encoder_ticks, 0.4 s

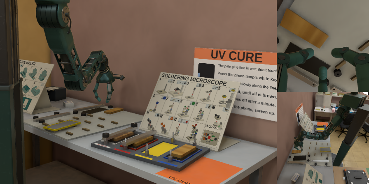R joints -67 28 89 -10 -79 -167, 297 458 90, -1 -2 -100, -61 -79 2, 41, tips 0 -29 152, 24 14 152, -25 14 152. Torso joints 682. Base. Camera 237 -1385 467, 13 98 -18, 99 -13 2
1289,2371,3060,1940,1145,149,41,0,-29,152,24,14,152,-25,14,152,682,0,0,2048

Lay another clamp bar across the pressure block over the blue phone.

1186,2484,2824,1962,1278,133,41,0,-29,152,25,14,153,-25,14,153,682,0,0,2048
